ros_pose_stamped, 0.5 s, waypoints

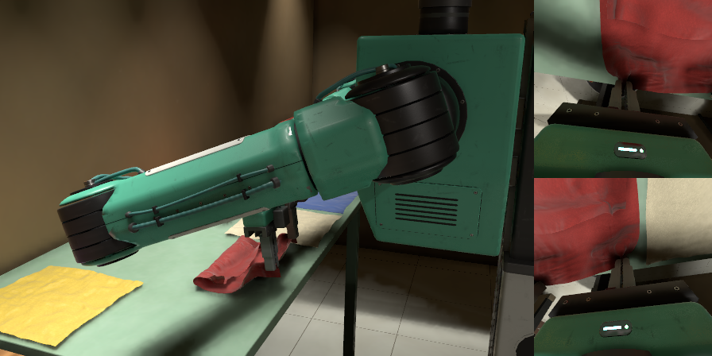R 371 -224 54, -14 1 -99, 1 -100 -1, 2. L 349 -36 60, -14 0 -99, 1 -100 0, 6. Base. Camera -11 852 489, 37 -89 -26, -92 -38 -1
right_pose: {position: {x: 0.3714, y: -0.2235, z: 0.0542}, orientation: {x: -0.998, y: -0.005, z: 0.070, w: 0.004}}
right_gripper: {position: 0.0020}
left_pose: {position: {x: 0.3494, y: -0.0362, z: 0.0602}, orientation: {x: -0.998, y: -0.007, z: 0.068, w: 0.000}}
left_gripper: {position: 0.0064}
base: {forward: 0.0000, left: 0.0000, turn_left: 0.000}

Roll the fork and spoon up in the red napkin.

right_pose: {position: {x: 0.4061, y: -0.2215, z: 0.0852}, orientation: {x: -0.992, y: -0.005, z: 0.128, w: 0.004}}
right_gripper: {position: 0.0034}
left_pose: {position: {x: 0.3903, y: -0.0313, z: 0.0945}, orientation: {x: -0.992, y: -0.007, z: 0.125, w: -0.002}}
left_gripper: {position: 0.0049}
base: {forward: 0.0000, left: -0.0002, turn_left: 0.000}
